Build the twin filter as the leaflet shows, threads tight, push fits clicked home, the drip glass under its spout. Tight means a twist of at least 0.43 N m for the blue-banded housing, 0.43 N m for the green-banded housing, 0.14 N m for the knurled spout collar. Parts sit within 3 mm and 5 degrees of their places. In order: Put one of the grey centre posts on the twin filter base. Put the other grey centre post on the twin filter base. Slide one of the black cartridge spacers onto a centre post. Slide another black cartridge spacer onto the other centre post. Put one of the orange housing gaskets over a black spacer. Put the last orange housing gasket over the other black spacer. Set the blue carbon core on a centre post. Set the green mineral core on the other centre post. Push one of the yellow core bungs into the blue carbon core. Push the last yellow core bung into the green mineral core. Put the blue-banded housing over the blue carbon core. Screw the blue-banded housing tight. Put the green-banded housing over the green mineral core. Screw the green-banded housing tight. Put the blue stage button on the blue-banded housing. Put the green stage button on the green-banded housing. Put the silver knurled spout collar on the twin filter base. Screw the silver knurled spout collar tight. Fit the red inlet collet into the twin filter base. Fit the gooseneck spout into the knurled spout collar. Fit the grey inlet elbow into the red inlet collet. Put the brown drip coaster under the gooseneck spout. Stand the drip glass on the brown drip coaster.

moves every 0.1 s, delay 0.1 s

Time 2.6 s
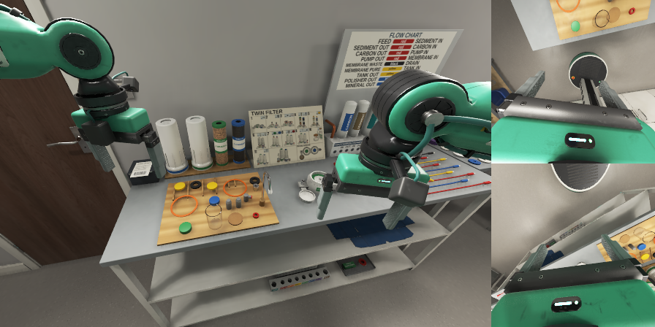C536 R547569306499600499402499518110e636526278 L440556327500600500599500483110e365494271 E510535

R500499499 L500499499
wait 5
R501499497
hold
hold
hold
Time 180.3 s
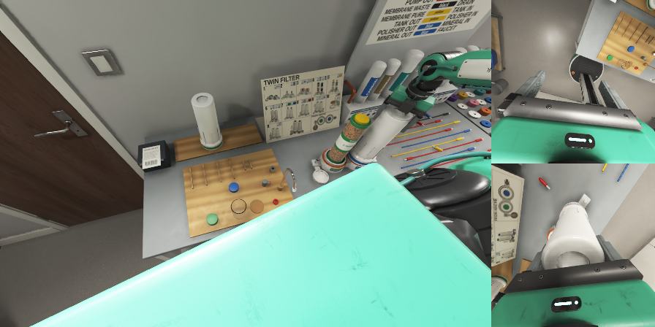C557 R630622378497600500577503437090e645524294 L392549281500600500590500544110e365486192 E475557

R497509495500555499500e498498504
R496509496500553499500e499500503
R496509496500545499500
R496509495500533499500
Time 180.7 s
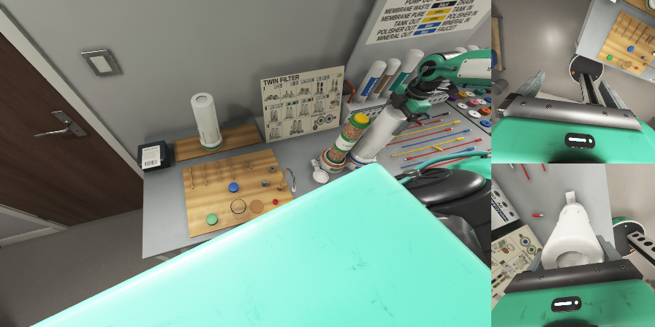C557 R629622378498600502500502400090e644522295 L392549281500600500590500544110e364486192 E475557

R496509495500518499500
R496509495500507499500
hold
hold
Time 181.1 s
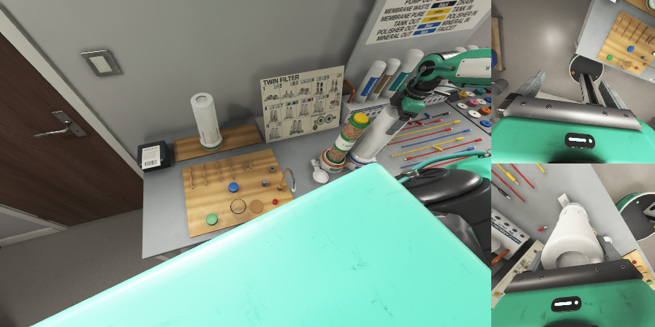C557 R629622378498600502471501404090e643522296 L392549281500600500590500544110e364486192 E475557

R495509495501509499500
R495508495501517499500
R495508495501514499500
hold
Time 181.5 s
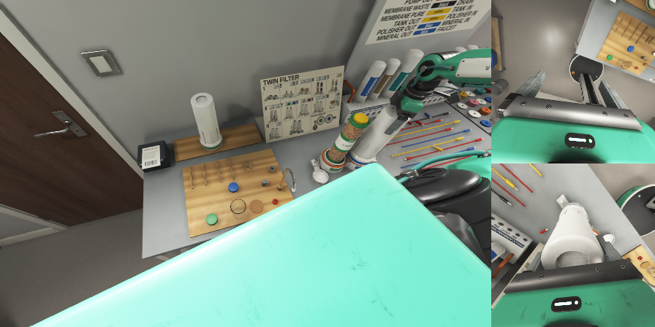C557 R629622378499600502460501408090e643521296 L392549281500600500590500544110e364486192 E475557

hold
R494508495501509499500
R494508496501517499500
R494508496501513499500
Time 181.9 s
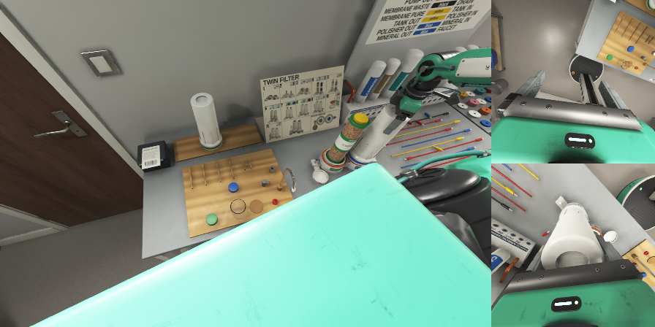C557 R629622378499600502455501411090e643521296 L392549281500600500590500544110e364486192 E475557

hold
hold
R494508496501510499500
R494508496501517499500
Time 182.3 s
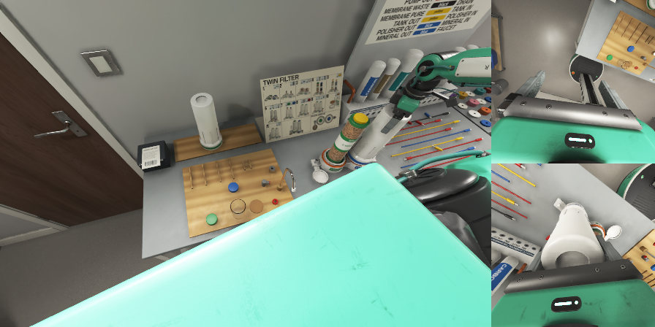C557 R629622378499600502443501418090e642521296 L392549281500600500590500544110e364487192 E475557

R494508496501513499500
hold
hold
R493508497501506498500
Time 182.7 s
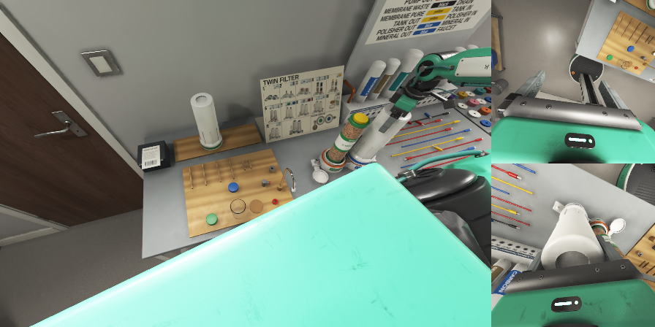C557 R629622378499600502430501428090e642520297 L392549281500600500590500544110e364486192 E475557

R493508497501510498500
R493508497501508498500
hold
hold
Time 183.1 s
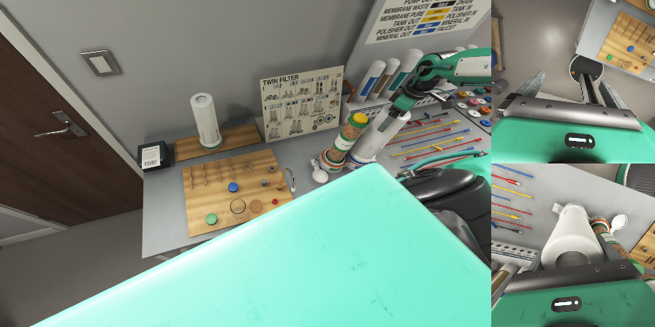C557 R628622378499600502424500434090e641520297 L392548281500600500590500544110e363487193 E475557

R493508497501509498500
R493508497501516498500e500504503
R493508498501513498500
R493508498501506498500
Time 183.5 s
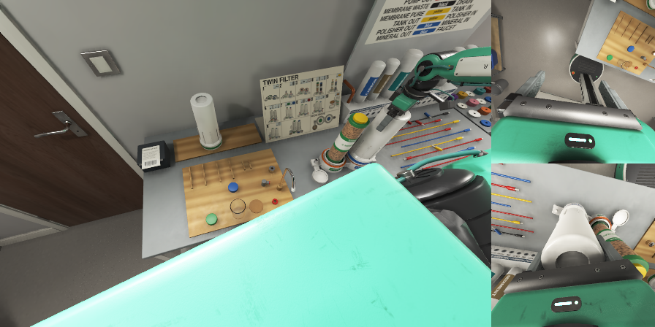C557 R628622378499600502417500444090e642520297 L392548281500600500590500544110e363486193 E475557

hold
hold
R493504498
R493500497501500498510
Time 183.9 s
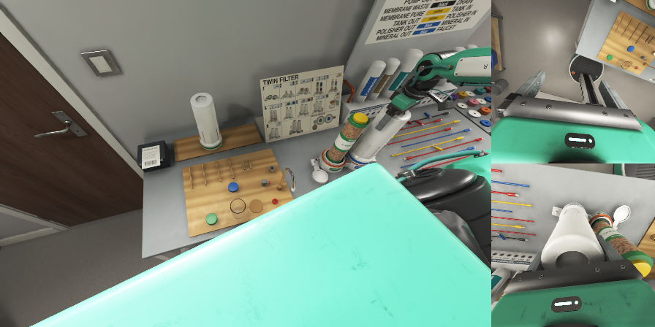C557 R628622378499600502415500448090e642520297 L392548281500600500590500544110e363486193 E475557

R493499497501500498508
hold
R497498498501501499500
R498497497500499499500
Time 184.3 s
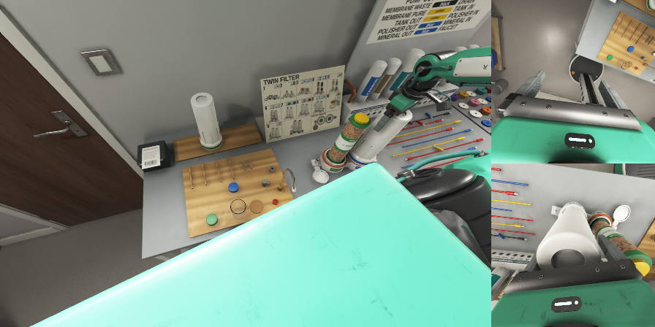C557 R628622378500600502415501447099e642519296 L392548281500600500590500544110e364486191 E475557

R498497496500489499500
R498497496501476500500
R498497496501460500500
R499497495500449500500
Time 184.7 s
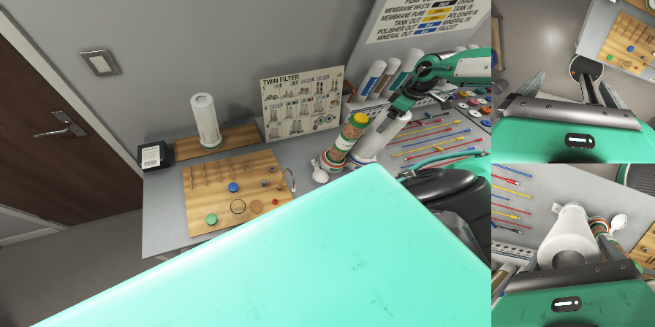C557 R627622377500600502425501434098e642520296 L392548280500600500590500544110e364487191 E475557

R500497496500453499500
R500498496500465499500
R500498497500481499500
R500498497501493500460
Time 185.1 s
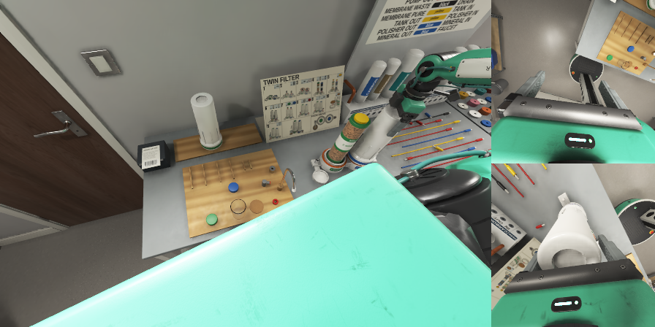C557 R628622377499600501482501402098e643520295 L392548280500600500590500544110e364487192 E475557

R500498498501499500460
R500498497500501500460
R499499497500501500490
R499500496500502500490
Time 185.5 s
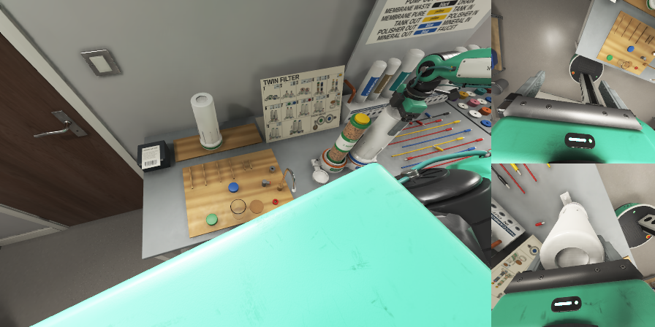C557 R628622377499600502484502401089e643520294 L392548280500600500590500544110e364486191 E475557

R499504497500509500490
R499508497500516500500
R499509497500513500500
R499509496
